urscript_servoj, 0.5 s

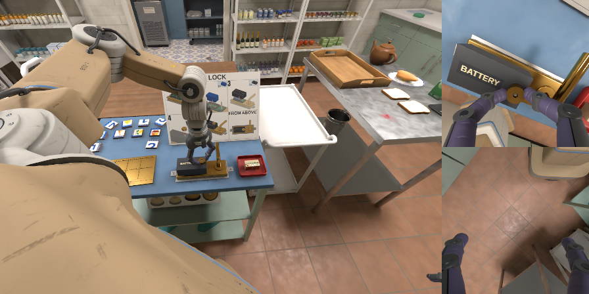R joints 35 3 18 79 -20 -115 -89, 457 -364 946, 0 0 -100, 0 100 0, 126, tips 0 -74 146, 0 74 147. L joints 95 58 -117 107 -67 -4 -56, 335 388 940, 0 0 -100, 97 -26 0, 20, tips 0 19 146, 0 -18 146. Torso joints 607. Base. Head 42 48. Camera 73 54 1477, 50 45 -74, 67 -74 0
servoj([0.6143, 0.0488, 0.3224, 1.3842, -0.3480, -2.0043, -1.5463]) # right
rq_move(0) # right
set_thumb([0.000, -0.074, 0.146]) # right
set_index([0.000, 0.074, 0.147]) # right
servoj([1.6585, 1.0049, -2.0408, 1.8752, -1.1755, -0.0761, -0.9838]) # left
rq_move(215) # left
set_thumb([0.000, 0.019, 0.146]) # left
set_index([0.000, -0.018, 0.146]) # left
set_torso([0.607])
set_base([0.000, 0.000, 0.0000])
set_head([0.7343, 0.8361])

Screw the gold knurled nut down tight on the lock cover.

servoj([0.6160, 0.0486, 0.3231, 1.3854, -0.3478, -2.0066, -1.5468]) # right
servoj([1.7062, 0.9936, -2.1094, 1.8794, -1.1379, -0.0576, -2.0609]) # left
rq_move(245) # left
set_thumb([0.000, 0.007, 0.141]) # left
set_index([0.000, 0.001, 0.139]) # left
set_base([0.000, 0.000, -0.0003])
